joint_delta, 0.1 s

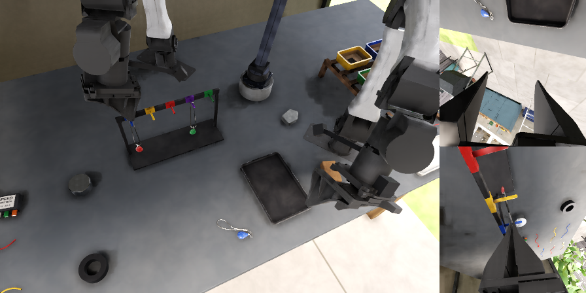R joints 27 9 86 68 101 61, 381 -130 159, 34 -4 -94, 55 82 17, 2. L joints -10 -26 128 43 85 36, 328 303 133, 58 0 -82, -56 73 -40, 75. Camera 654 229 658, -51 -26 -82, -52 85 5

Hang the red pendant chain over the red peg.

R502510458524499506499
